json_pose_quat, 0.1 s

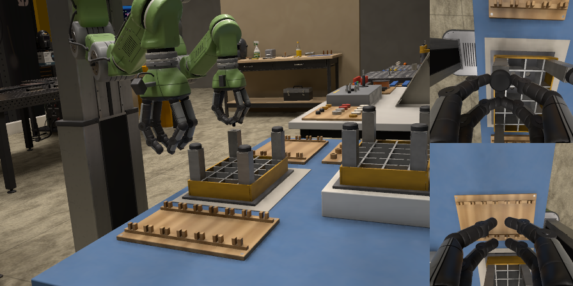R 424 -422 196, 0 0 -100, -100 0 0, 10, tips 18 -13 146, 18 13 147, -18 13 146, -18 -13 146. L 337 40 159, 0 0 -100, 100 0 0, 25, tips 19 19 147, 18 -23 147, -18 -5 142, -18 5 142. Base. Camera 917 -1166 385, -46 86 -21, 89 45 -7
{"right": {"position": [0.424, -0.422, 0.196], "rotation": [0.000, -0.708, 0.706, -0.001], "gripper": 0.010, "thumb": [0.018, -0.013, 0.146], "index": [0.018, 0.013, 0.147], "middle": [-0.018, 0.013, 0.146], "ring": [-0.018, -0.013, 0.146]}, "left": {"position": [0.337, 0.040, 0.159], "rotation": [0.000, 0.707, 0.708, 0.003], "gripper": 0.025, "thumb": [0.019, 0.019, 0.147], "index": [0.018, -0.023, 0.147], "middle": [-0.018, -0.005, 0.142], "ring": [-0.018, 0.005, 0.142]}, "base": [0.000, 0.000, 0.000]}

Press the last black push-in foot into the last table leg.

{"right": {"position": [0.425, -0.422, 0.195], "middle": [-0.018, 0.012, 0.147], "ring": [-0.018, -0.012, 0.147]}, "left": {"position": [0.337, 0.039, 0.156], "rotation": [0.000, 0.707, 0.707, -0.001], "gripper": 0.010, "thumb": [0.018, 0.002, 0.140], "index": [0.019, 0.002, 0.137], "middle": [-0.018, 0.003, 0.138], "ring": [-0.018, -0.003, 0.138]}}
